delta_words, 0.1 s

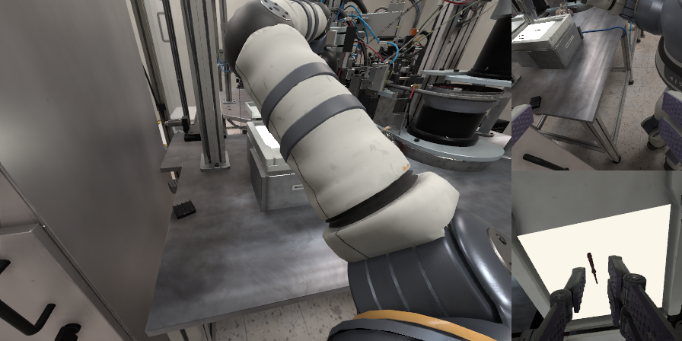R 121 174 589, -2 96 26, -100 -2 1, 24. L -259 93 -14, 68 51 53, 46 26 -85, 120. Camera 391, 0 52 85, 100 0 0

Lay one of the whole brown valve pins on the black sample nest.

R right 4 down 18 away 22 tipnear 9 ccw 9 tipright 2 L right 0 tipaway 0
